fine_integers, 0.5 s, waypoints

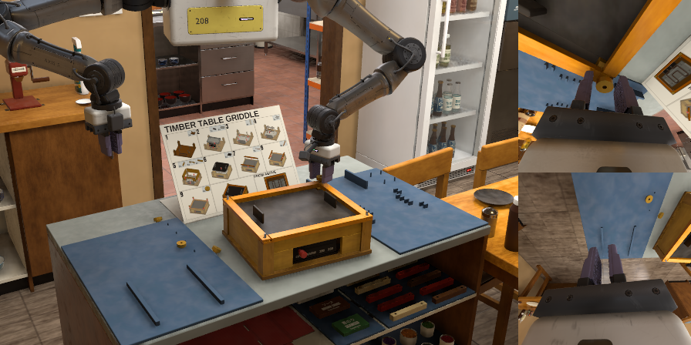R 341 -339 331, 0 0 -100, -41 91 0, 15. L 191 253 134, 0 0 -100, -87 -49 0, 36. Base. Camera 1774 -363 846, -89 24 -38, 26 97 0
34053,-33864,33119,-6509,30724,1,1493,19128,25344,13439,-27083,15852,7,3573,0,0,0

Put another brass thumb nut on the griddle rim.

32652,-29966,26885,-3936,31166,-19,4393,18998,26157,16815,-27183,15681,-9,3573,18,4,-1
